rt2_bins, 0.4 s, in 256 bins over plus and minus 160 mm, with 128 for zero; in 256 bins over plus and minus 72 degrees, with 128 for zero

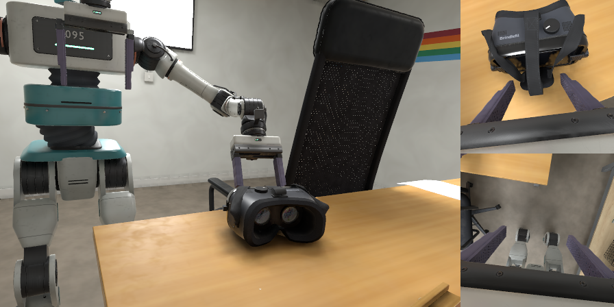R 370 41 303, 0 0 -100, 0 -100 0, 128. L 583 394 47, 55 -13 -82, -23 -97 1, 96. Camera 1173 -23 294, -86 47 -19, 46 88 6

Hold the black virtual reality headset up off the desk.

0 128 128 128 128 128 128 0 138 126 113 128 128 128 74
